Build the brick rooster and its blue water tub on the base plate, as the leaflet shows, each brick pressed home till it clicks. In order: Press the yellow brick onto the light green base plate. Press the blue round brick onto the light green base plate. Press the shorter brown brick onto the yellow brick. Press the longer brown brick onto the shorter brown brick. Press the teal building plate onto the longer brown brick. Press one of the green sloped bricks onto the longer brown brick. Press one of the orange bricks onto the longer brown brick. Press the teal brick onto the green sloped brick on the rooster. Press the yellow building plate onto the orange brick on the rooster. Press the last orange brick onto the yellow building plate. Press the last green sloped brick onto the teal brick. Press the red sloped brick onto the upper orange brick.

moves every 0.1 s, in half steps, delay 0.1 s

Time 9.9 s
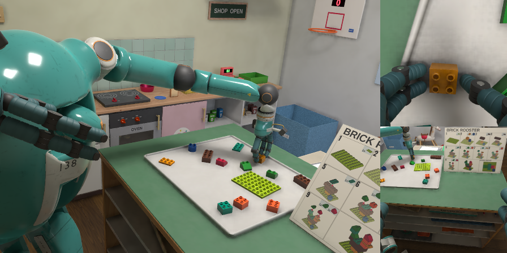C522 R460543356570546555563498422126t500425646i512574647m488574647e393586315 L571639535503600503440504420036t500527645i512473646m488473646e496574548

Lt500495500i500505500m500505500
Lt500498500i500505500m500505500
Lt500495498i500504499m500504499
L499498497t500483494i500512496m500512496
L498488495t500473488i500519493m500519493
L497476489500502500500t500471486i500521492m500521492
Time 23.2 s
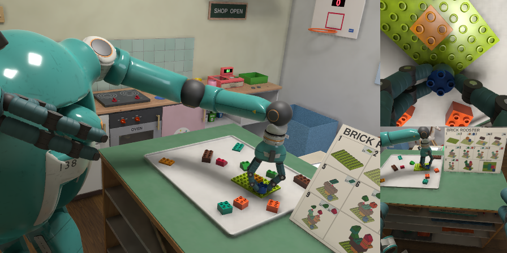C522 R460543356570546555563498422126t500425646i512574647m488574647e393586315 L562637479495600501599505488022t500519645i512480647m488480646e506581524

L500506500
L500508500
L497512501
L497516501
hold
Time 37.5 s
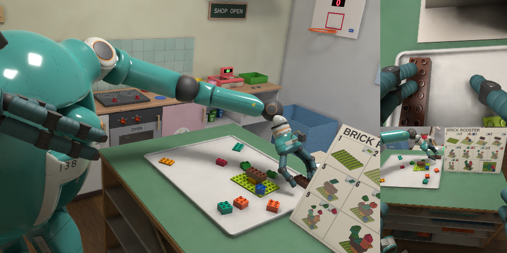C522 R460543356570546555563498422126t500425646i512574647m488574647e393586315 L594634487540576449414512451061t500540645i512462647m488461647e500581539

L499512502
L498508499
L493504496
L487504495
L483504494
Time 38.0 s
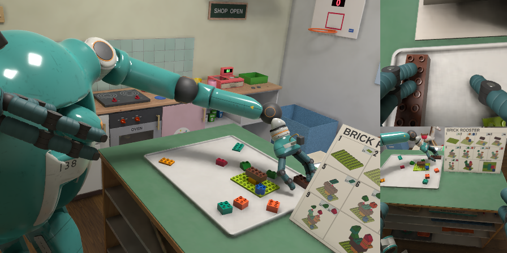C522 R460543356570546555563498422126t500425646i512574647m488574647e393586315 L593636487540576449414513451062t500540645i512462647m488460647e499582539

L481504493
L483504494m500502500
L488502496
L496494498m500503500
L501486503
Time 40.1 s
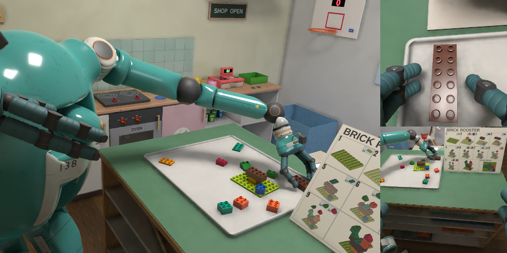C522 R460543356570546555563498422126t500425646i512574647m488574647e393586315 L597638493539576449413512452050t500534646i512467647m488466647e501582535

Lt500495500i500505500m500505500
L500502500t500494500i500506500m500505500
Lt500494500i500505500m500505500
Lt500494500i500505500m500505500
Lt500494500i500505500m500505500
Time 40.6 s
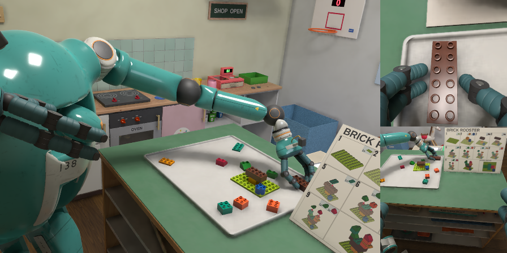C522 R460543356570546555563498422126t500425646i512574647m488574647e393586315 L597640493539576449413512452034t500526646i512475647m488474647e501583534

Lt500494500i500506500m500505500
Lt500499500i500506500m500501500
Lt500493497i500505498m500505498
L500498500t500482492i500513495m500513495
L496484500t500472486i500520491m500521492
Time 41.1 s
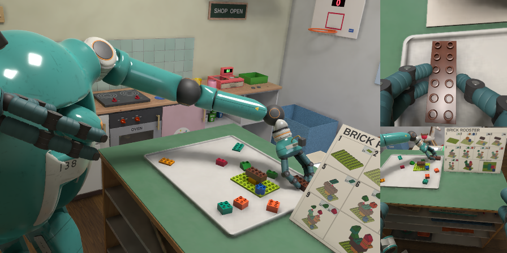C522 R460543356570546555563498422126t500425646i512574647m488574647e393586315 L597640493539576449413512452026t500522646i512479647m488477647e501583534

L488468501500498500500t500471485i500522491m500523491
L469458504498496499500t500472486
L445452503499492497500t500473487
L421456504497490496500
L406460503497490496500m500524491
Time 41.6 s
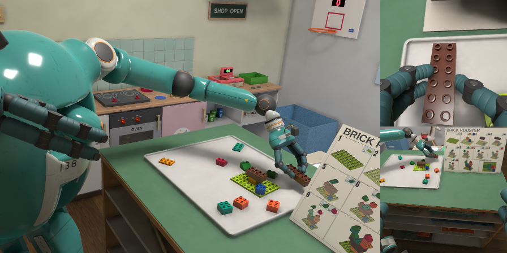C522 R460543356570546555563498423126t500425646i512574647m488574647e393586315 L589630494543576451416514448023t500519644i512481646m488478646e495580547

L402468501496490498500
L402476499496488498500
L411490499496490498500
L426498500496494498500
L448508500498496499500
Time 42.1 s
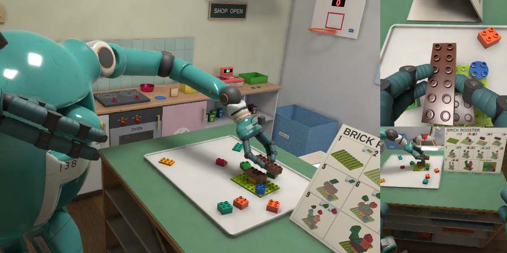C522 R460543356570546555563498423126t500425646i512574647m488574647e393586315 L564624495550573454422515439023t500519644i512481646m488478646e479567568

L470512501
L487512500
hold
hold
hold
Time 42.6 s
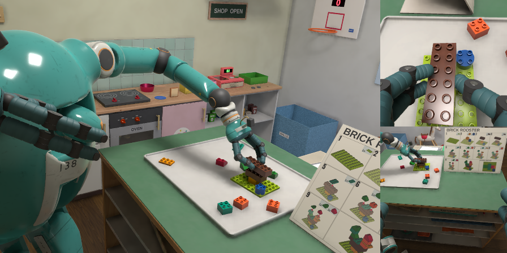C522 R460543356570546555563498422126t500425646i512574647m488574647e393586315 L558626495551573455423515438023t500519644i512481646m488478646e475565571

L500506500498496495500
L500508500496494491500
L497508501495496493500
hold
L500502500
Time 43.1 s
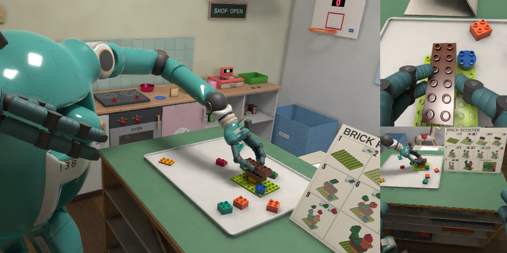C522 R460543356570546555563498422126t500425646i512574647m488574647e393586315 L558628496556569454426517435023t500519644i512481646m488478646e473567572

L501504498
L500506500
L500506500
L499508502
L497510501
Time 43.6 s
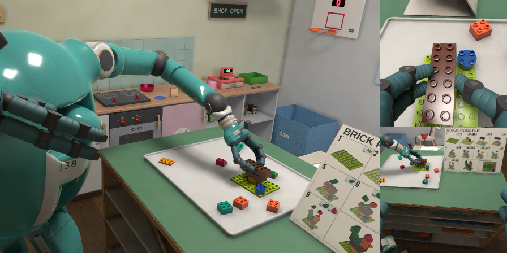C522 R460542356570546555563498422126t500425646i512574647m488574647e393586315 L558628495556569454426518435023t500519644i512481646m488478646e473568572

L497510501502500501500
hold
hold
L497518501
L497528501499500502500
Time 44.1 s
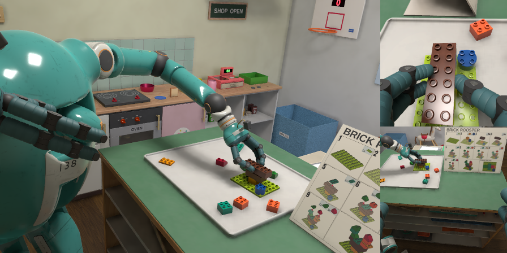C522 R460543356570546555563498422126t500425646i512574647m488574647e393586315 L558628495557568454426518436023t500519644i512480646m488477646e473568572

L495534502498500504500
L495540502499500506500t500473487m500523492
L495540502503500504500
L493534501507500499500
L495526502505500503500
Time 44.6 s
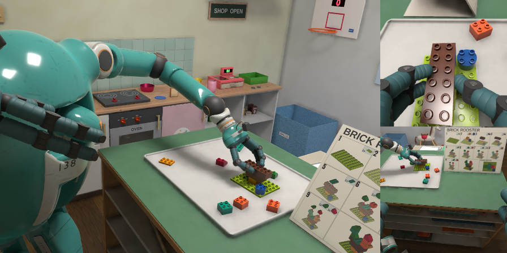C522 R460543355570546555563498422126t500425646i512574647m488574647e393586315 L558629495559566453426520436023t500518644i512479646m488477646e472570572

L496516503503500508500
L498508504500500509500
L499504502
L499502502500500504500
hold
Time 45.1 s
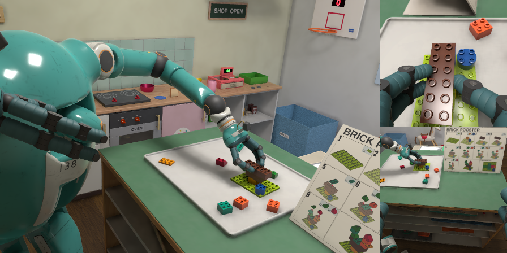C522 R460543356570546555563498422126t500425646i512574647m488574647e393586315 L558629495557568454426519435023t500518644i512479646m488476646e473569572

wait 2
Lt500480491i500516494m500518494
L499502502t500493498i500506499m500507499
L499500502t500501500i500499500m500499500
L500498500t500502500i500498500m500498500
L500484500t500503500i500496500m500497500
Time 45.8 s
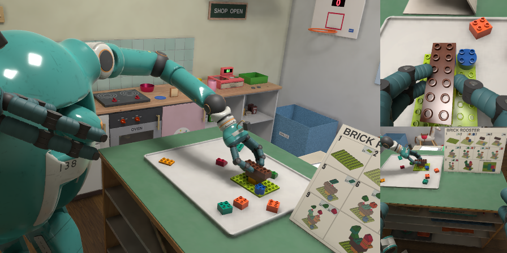C522 R460542356570546555563498422126t500425646i512574647m488574647e393586315 L558629495556569454426518435025t500519645i512479646m488475647e473569572

L500470500t500503500i500496500m500496500
L500468500t500514500i500488500m500489499
L499478497t500516501i500487501m500489500
L501488498m500492500
Li500494500
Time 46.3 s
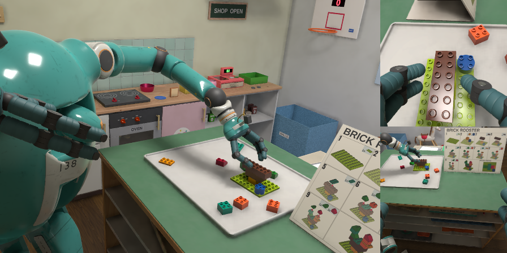C522 R460542356570546555563498422126t500425646i512574647m488574647e393586315 L558623495556569454426518435047t500532645i512468646m488466647e473564573

Lt500503500
hold
Li500499500
Lt500506501i500494501m500495501
Lt500514503i500483503m500483502
Lt500528502i500473502m500476502
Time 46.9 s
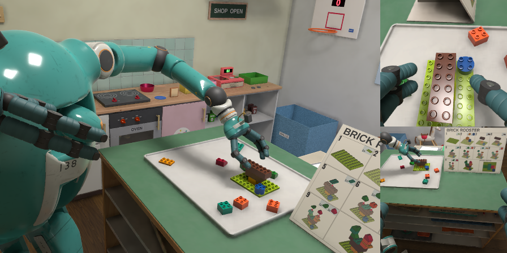C522 R460542356570546555563498422126t500425646i512574647m488574647e393586315 L558623495556569454426518435065t500541646i512460647m488460648e473564573

Lt500530499i500474500m500470499
Lt500523497i500480497m500478497
Lt500510497i500488497
Lt500504498
hold
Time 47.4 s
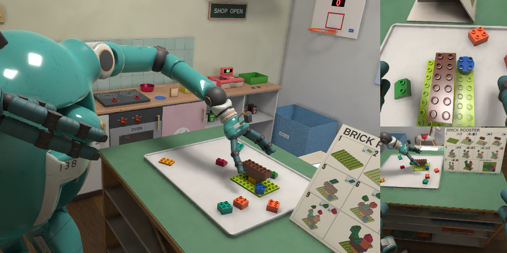C522 R460542356570546555563498422126t500425646i512574647m488574647e393586315 L558623495556569454426518435126t500574646i512428647m488427647e473564573

L499500502500498500500t500496500i500504500m500504500
L499498511501492503500t500486500i500512500m500512500
L500496522503486506500i500512500m500512500
L499496533506476510500t500490500i500511500m500511500
L498496539507466513500t500494500i500511500m500511500
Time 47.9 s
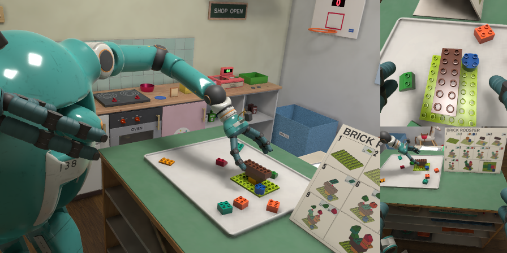C522 R460543356570546555563498422126t500425646i512574647m488574647e393586315 L558622499558571460430517430106t500562645i512438647m488438647e472563573

L498496548508456515500t500495500i500511500m500512500
L498496553508450520500t500495500i500511500m500511500
L498496555505448521500t500494500i500511498m500511498
L500500556505446521500t500493500i500511494m500512493
L499502558502446521500t500492500i500512488m500512488
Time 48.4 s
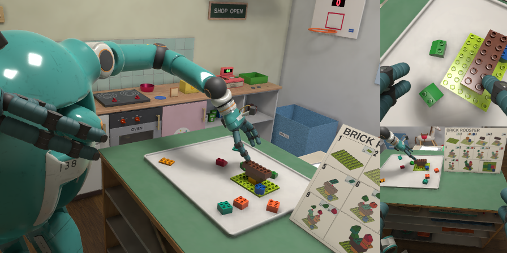C522 R460543356570546555563498422126t500425646i512574647m488574647e393586315 L557621513556582489464512408081t500554646i512455646m488455646e473561573

L500506556500446522500t500491498i500512486m500512486
L500508556498448521500t500491494i500504493m500504493
L500510556496448521500t500491491i500504495m500503495
L500512556494446520500t500490488m500502498
L500514556492446520500t500490492i500501499m500501499
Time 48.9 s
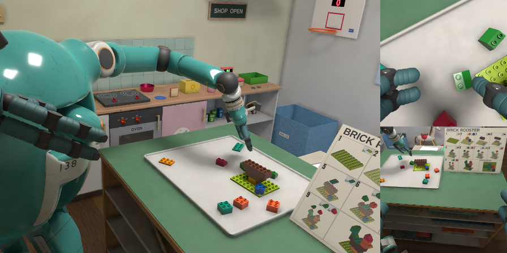C522 R460543356570546555563498422126t500425646i512574647m488574647e393586315 L556623529538592511511508401054t500539639i512468632m488468632e477563571

L500516556490448520500t500490500i500506498m500506498
L500516556489448517500t500502501i500501499m500501499
L500520556489446517500t500501496
L503520555487446516500t500500496i500500499m500499500
L501524555485448512500t500494497i500505498m500505498
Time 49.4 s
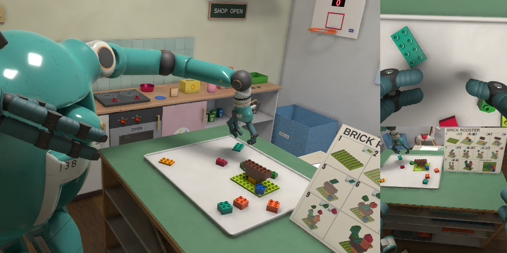C522 R460543356570546555563498422126t500425646i512574647m488574647e393586315 L556628545514598514557504418045t500533632i512471630m488471630e479566568

L499524554484448510500t500500499i500499500m500499500
L498524551484450510500t500501499m500498501
L499524545486456509500
L500528538488466505500t500501499i500498501
L500532531492476503500
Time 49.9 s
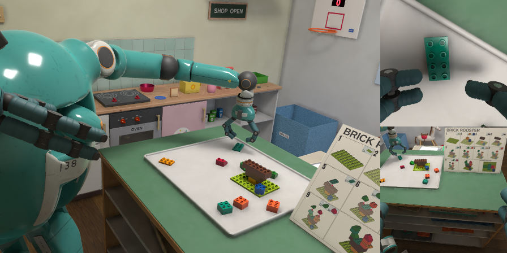C522 R460543356570546555563498422126t500425646i512574647m488574647e393586315 L555635558500600503587501451044t500531630i512470630m488470630e481570566

L499528520497486501500
L500520509500494500500
L501512503
hold
hold
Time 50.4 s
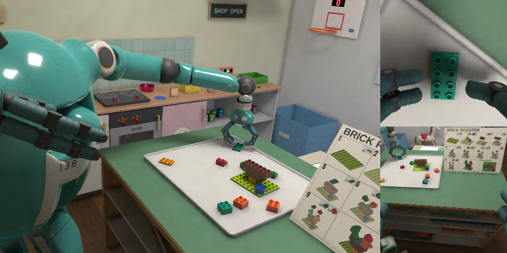C522 R460543356570546555563498422126t500425646i512574647m488574647e393586315 L555640561500600500591500460045t500532629i512470631m488470631e481573565

hold
L500506500500502500500t500499500i500501500m500501500
L500514500
L500518500499502497500
L500516500t500499500
L500512500500502500500
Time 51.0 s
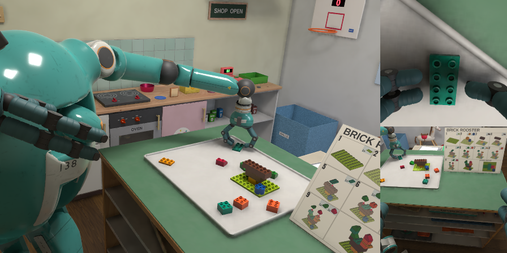C522 R460543356570546555563498422126t500425646i512574647m488574647e393586315 L555643561501600500591499458043t500531629i512470631m488471631e481574565

L500508500
L501506498
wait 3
L500502500
L500504500
L500506500
L500500500
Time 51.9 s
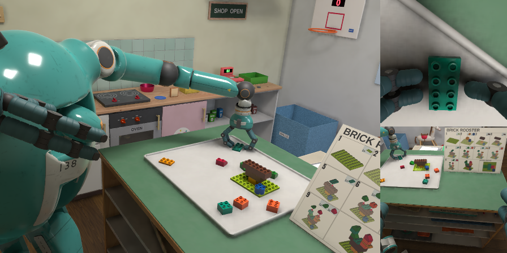C522 R460543356570546555563498422126t500425646i512574647m488574647e393586315 L555645561500600500591500458042t500530629i512471630m488471630e481575564

hold
hold
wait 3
Lt500496500i500504500m500504500
Lt500495500i500505500m500505500
Li500505500m500505500
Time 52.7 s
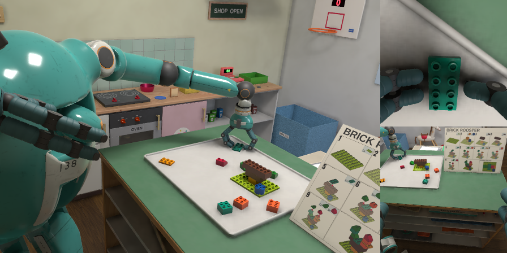C522 R460543356570546555563498422126t500425646i512574647m488574647e393586315 L555645561500600500591500458039t500528629i512472630m488472630e481575564

Lt500497500i500505500m500505500
Lt500498500i500505500m500505500
Lt500498500i500505500m500505500
Lt500497500i500505500m500505500
Lt500501500i500501500m500501500
Lt500499499i500501499m500501499
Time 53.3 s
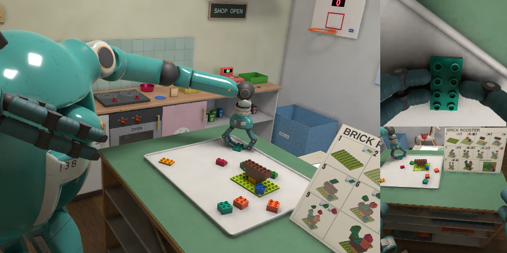C522 R460543356570546555563498422126t500425646i512574647m488574647e393586315 L555645561500600500591500458027t500524630i512480631m488480631e481575564

L500502500t500497497i500502498m500502498
Lt500495497i500503498m500503498
L500502500t500497499i500502499m500502499
Lt500497500i500503500m500503500
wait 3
L500498500
L500494500
L500488500
L501482498t500495499i500503499m500504499
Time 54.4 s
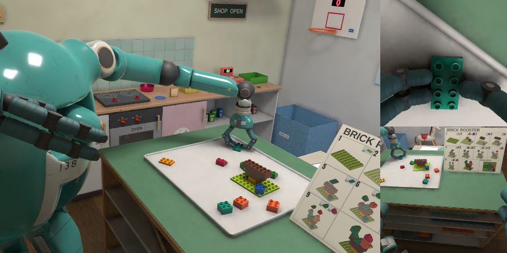C522 R460543356570546555563498422126t500425646i512574647m488574647e393586315 L555644561500600500591500458026t500524629i512481631m488481630e481575565

L500474491
L501468480500504500500t500494498i500504499
L502464461500510500500t500494497i500505498m500505498
L504460439502514501500t500494497
L506454413502518501500
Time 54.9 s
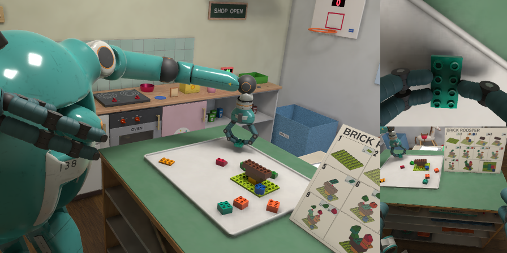C522 R460542356570546555563498422126t500425646i512574647m488574647e393586315 L555637556500600500589500455025t500523630i512481631m488481631e481572565

L508452394500522500500
L507456382500526500500
L508464380502526501500
L509472378502526501500
L509480378502526501500
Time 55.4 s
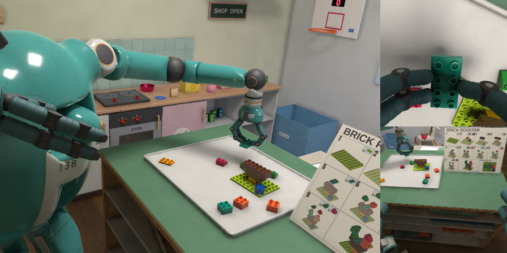C522 R460543356570546555563498422126t500425646i512574647m488574647e393586315 L557625529501600502578501437025t500523630i512481631m488481631e489570559

L508490389500524500500
L507498404500520500500e535520441
L505506421500514500500
L504510439500510500500
L502512461500506500500
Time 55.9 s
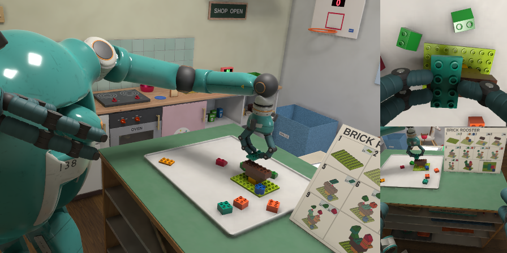C522 R460542356570546555563498422126t500425646i512574647m488574647e393586315 L559623501501600503564502423025t500523630i512481631m488481631e499575543

L502510479
hold
L499502497
L500500500
hold
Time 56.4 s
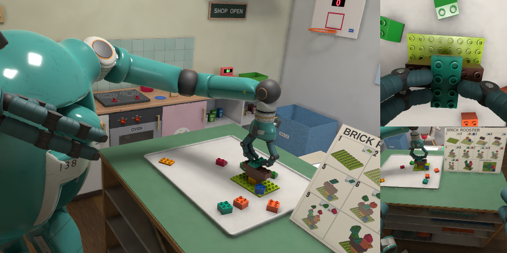C522 R460543356570546555563498422126t500425646i512574647m488574647e393586315 L560625495501600503562502421025t500523630i512481631m488481631e501576539

hold
L499504502496502503500
L499508502495502504500
L499508502496502503500
L498506499
hold
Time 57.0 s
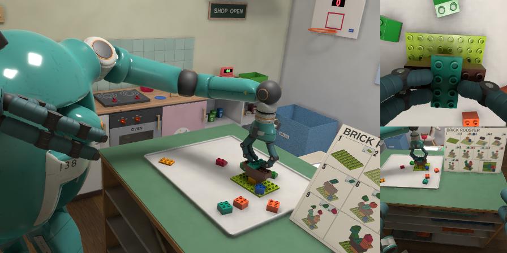C522 R460543356570546555563498422126t500425646i512574647m488574647e393586315 L559627495499600500560501420025t500523630i512481631m488481631e501577539

L500502500
L500504500
L500506500
L500506500
hold
L500506500
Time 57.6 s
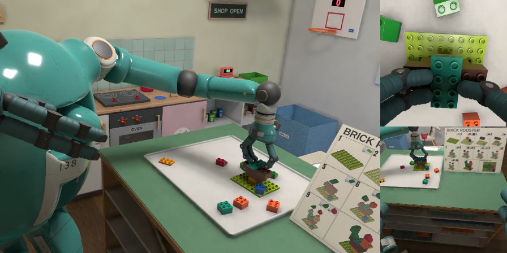C522 R460543356570546555563498422126t500425646i512574647m488574647e393586315 L559627495499600500560501420025t500523630i512481631m488481631e501577540

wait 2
Lt500497498i500503499m500503499
L500504500t500500501i500501500m500501500
L500502500t500502500i500498500m500498500
L500500500t500503500i500497500m500497500
L500494500t500505500i500495500m500495500
L500486500t500506500i500492500m500492500
L502486496t500503500
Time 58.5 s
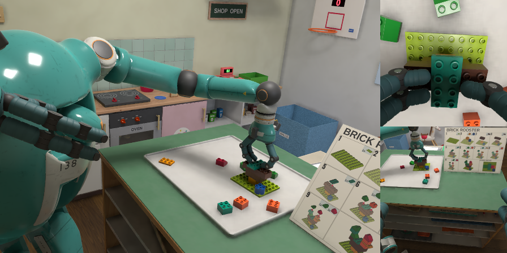C522 R460543356570546555563498422126t500425646i512574647m488574647e393586315 L559627495499600500560501420032t500527630i512478631m488478631e501577540

L503492495499500497500
hold
L502500501
hold
hold
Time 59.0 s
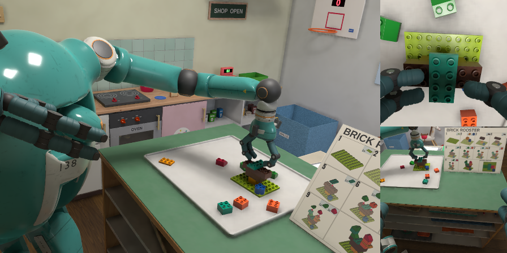C522 R460543356570546555563498422126t500425646i512574647m488574647e393586315 L560625494500600500560500420040t500529630i512472631m488472631e501576540

L498498499t500493500i500504500m500504500
Lt500485500i500512500m500512500
L499500502502498501500i500512500m500512500
Li500512500m500512500
L500504500t500495500i500505500m500505500
Li500505500m500505500
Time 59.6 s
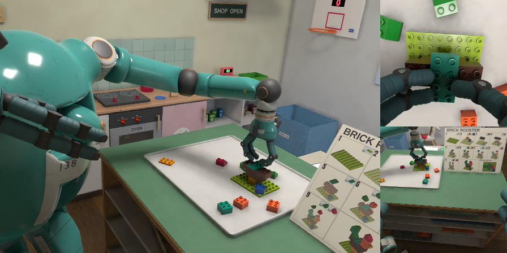C522 R460543356570546555563498422126t500425646i512574647m488574647e393586315 L560625494500600500561501421015t500516630i512484631m488484631e501576540

L500504500t500504499i500502499m500503499
L500506500t500501499i500502500m500502500
L498514499t500500499
L497518501t500496498i500502499m500502499
L497524501t500495498i500504498m500504498
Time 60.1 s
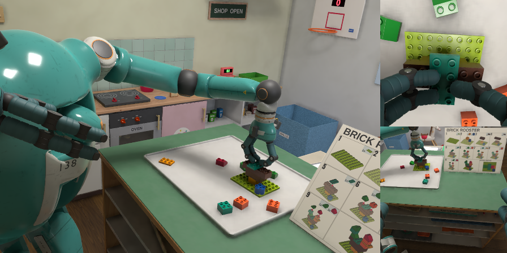C522 R460542356570546555563498422126t500425646i512574647m488574647e393586315 L560626494500600500561500421010t500515629i512488630m488488630e501576539

L497524501501502498500
L498520499499500502500
L501518498497500505500
L501512498498500504500
L501506498500500500500t500500501m500500502
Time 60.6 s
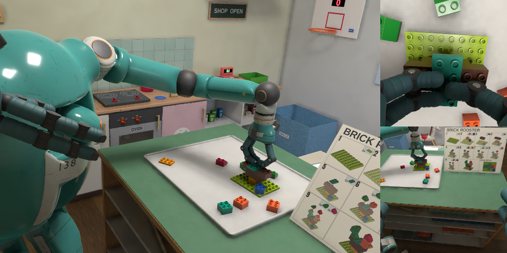C522 R460543356570546555563498422126t500425646i512574647m488574647e392586315 L559628495499600500561500421001t500510626i512492627m488492627e501577540

L501502498501500498500i500500502
L501498498t500500501m500500502
Li500500502
Lt500503503i500496504m500496504
Li500495504m500495504
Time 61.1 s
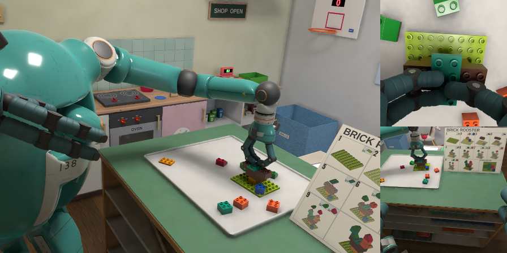C522 R460543356570546555563498422126t500425646i512574647m488574647e393586315 L559627495500600500561500421000t500510627i512492628m488492628e501577540

Li500495503m500494503
Li500495503m500495503
L500500500m500495502
Li500496502m500496502
hold
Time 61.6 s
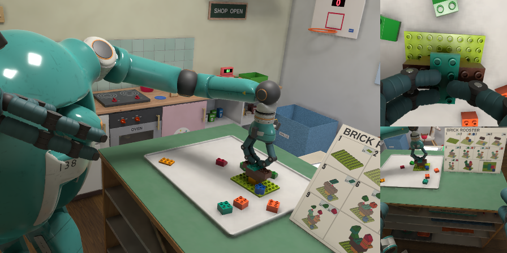C522 R460543356570546555563498422126t500425646i512574647m488574647e393586315 L559626494500600500561500421007t500512629i512489631m488488631e501576540

hold
Lm500499501
Lt500502500i500497501m500498501
L499494502t500510500i500488500m500488500
L499482502t500518501i500481499m500481499
L502476501t500518500i500480498m500481498
L501482498i500490499m500490499
